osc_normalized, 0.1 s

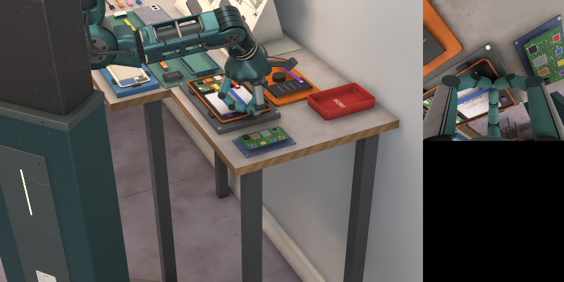R 315 -210 19, 0 0 -100, -98 18 0, 9, tips 0 -13 137, 10 6 136, -12 7 137. Base. Camera -898 -745 836, 74 38 -56, 44 -90 -4

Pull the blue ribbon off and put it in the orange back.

[0.000, 0.000, 0.000, 0.000, 0.000, 0.000, 1.00, 0.000, 0.017, -0.008, -0.022, -0.008, -0.011, 0.020, -0.013, -0.012, 0.000, 0.000, 0.000]
